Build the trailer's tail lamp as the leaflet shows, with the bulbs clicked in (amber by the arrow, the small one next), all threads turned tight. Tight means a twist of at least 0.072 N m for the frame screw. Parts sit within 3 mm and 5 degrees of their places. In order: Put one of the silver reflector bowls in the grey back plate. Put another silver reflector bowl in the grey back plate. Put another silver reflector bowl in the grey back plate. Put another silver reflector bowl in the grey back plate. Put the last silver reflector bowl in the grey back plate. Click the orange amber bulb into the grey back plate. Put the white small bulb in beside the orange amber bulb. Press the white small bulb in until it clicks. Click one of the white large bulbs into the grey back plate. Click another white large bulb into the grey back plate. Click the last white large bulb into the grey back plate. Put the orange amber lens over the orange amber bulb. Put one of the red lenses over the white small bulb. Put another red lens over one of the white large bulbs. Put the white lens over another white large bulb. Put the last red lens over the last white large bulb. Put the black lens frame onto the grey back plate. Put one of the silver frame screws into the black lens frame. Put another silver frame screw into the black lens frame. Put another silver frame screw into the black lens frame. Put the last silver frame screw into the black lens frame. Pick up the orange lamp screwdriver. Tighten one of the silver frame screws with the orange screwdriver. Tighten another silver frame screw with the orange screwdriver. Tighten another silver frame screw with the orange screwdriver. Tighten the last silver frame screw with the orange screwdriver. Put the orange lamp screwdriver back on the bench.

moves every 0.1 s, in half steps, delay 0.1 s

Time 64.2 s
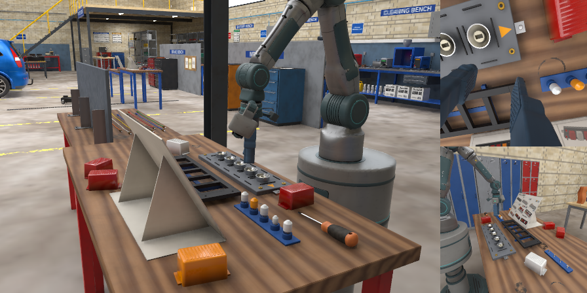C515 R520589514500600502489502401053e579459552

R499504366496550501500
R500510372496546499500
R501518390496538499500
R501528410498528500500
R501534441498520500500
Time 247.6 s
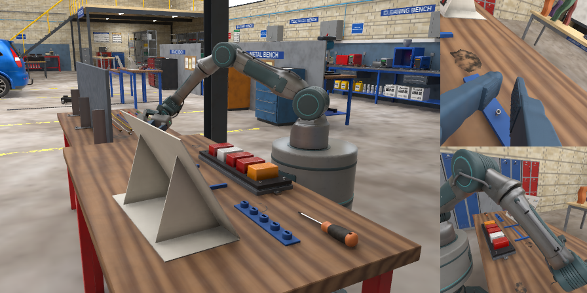C515 R416599630461540417408492539018e507512650

R504504501
hold
hold
R502512500
R504528499
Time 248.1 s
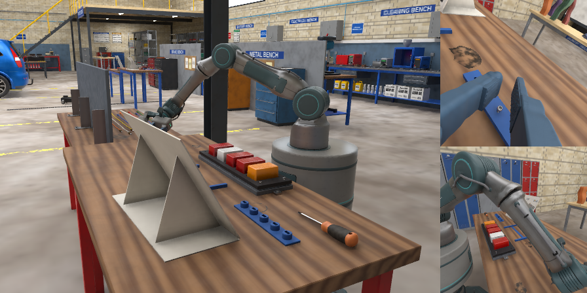C515 R416600630460541418409491540018e506512651

R504532499
R504524499
R504516499
R504512499
R504508499
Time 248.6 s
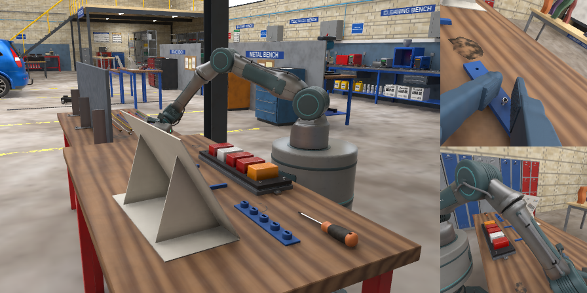C515 R416607630460540418409492540018e505516651

R504504497
hold
hold
hold
R504498499500500500489
hold
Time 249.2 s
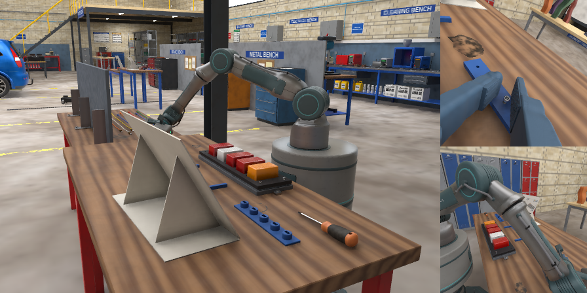C515 R416608630460540418409492540018e504517651

hold
hold
R502492500
R502470500502498502500
R508442498502496502500
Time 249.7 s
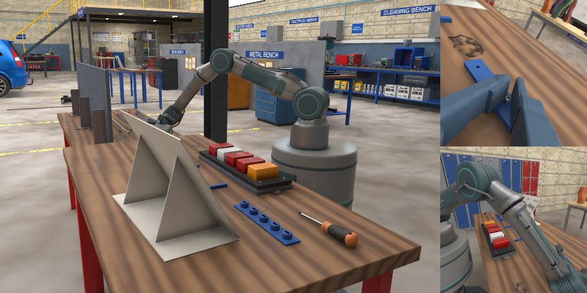C515 R416607630460540418409492540007e504517651

R525414493506486501500
R550404486508476500500
R589424475511464502500
R624456466509458502500
R643480460507454503500
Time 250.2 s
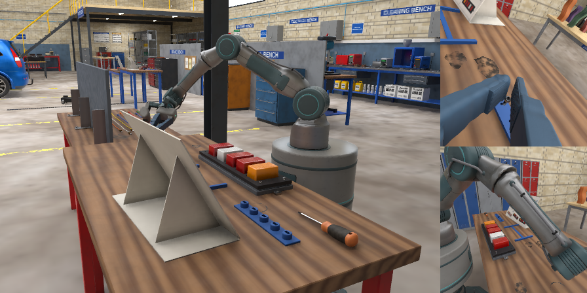C515 R429589626475546414403488522007e511503648

R647490459503452504500
R647496459498450502500
R647498461494452503500
R643502462492456502500
R636506464490460502500
